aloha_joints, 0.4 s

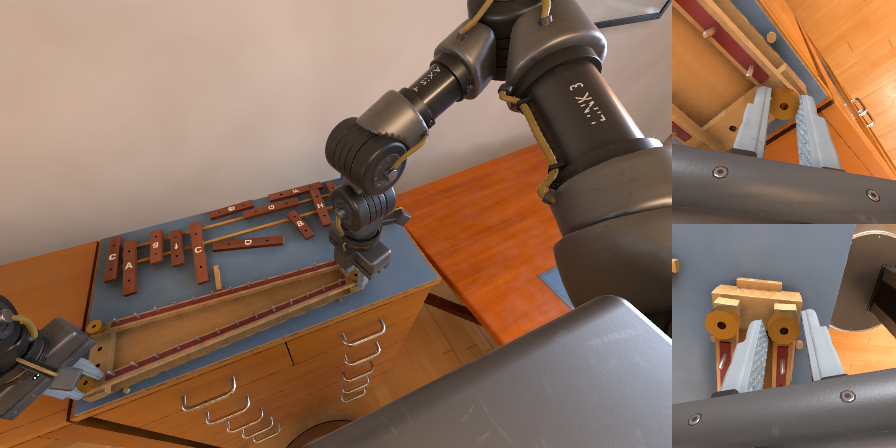R joints 109 23 -125 132 -58 -3 85, 390 -185 1007, 0 0 -100, -95 -30 0, 30. L joints 104 46 -117 136 -72 -5 -146, 378 296 1008, 0 0 -100, -60 80 0, 22. Torso joints 830. Base. Camera 122 -30 1522, 60 -25 -76, -39 -92 0
[1.813, 0.806, -2.037, 2.373, -1.250, -0.089, -2.551, 0.20, 1.907, 0.394, -2.176, 2.300, -1.015, -0.061, 1.485, 0.27, 0.830, 0.000, 0.000, 0.000]

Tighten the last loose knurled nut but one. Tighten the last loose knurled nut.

[1.813, 0.806, -2.037, 2.373, -1.250, -0.089, -2.543, 0.34, 1.907, 0.394, -2.176, 2.300, -1.015, -0.062, 1.484, 0.30, 0.830, 0.000, 0.000, 0.000]
